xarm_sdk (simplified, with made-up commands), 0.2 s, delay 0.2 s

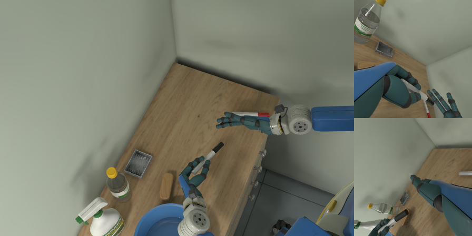R 501 -46 973, 18 98 -9, 84 -20 -50, 30, tips 63 97 79, 27 141 100, 5 144 111. L 504 71 971, 14 -99 -8, -86 -16 49, 4, tips 14 -37 123, 25 -55 126, 6 -57 126. Base. Camera 119 457 2247, 38 -30 -87, -71 -70 -7
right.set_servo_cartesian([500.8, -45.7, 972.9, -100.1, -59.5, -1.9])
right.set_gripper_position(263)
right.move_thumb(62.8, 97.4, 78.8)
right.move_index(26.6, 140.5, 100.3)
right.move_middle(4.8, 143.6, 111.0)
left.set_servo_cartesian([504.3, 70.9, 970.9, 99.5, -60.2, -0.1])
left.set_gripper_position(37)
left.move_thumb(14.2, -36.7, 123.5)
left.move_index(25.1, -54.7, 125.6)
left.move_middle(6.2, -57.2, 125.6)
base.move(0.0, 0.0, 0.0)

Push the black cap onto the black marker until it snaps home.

right.set_servo_cartesian([506.1, -35.2, 970.3, -101.4, -59.6, -2.3])
right.set_gripper_position(254)
right.move_thumb(55.5, 104.8, 72.8)
right.move_index(26.6, 143.5, 97.3)
right.move_middle(4.8, 153.1, 102.9)
left.set_servo_cartesian([504.3, 70.7, 971.0, 99.5, -60.2, -0.1])
left.set_gripper_position(0)
left.move_thumb(17.0, -56.5, 115.9)
left.move_index(21.5, -43.1, 120.8)
left.move_middle(5.6, -46.3, 120.6)
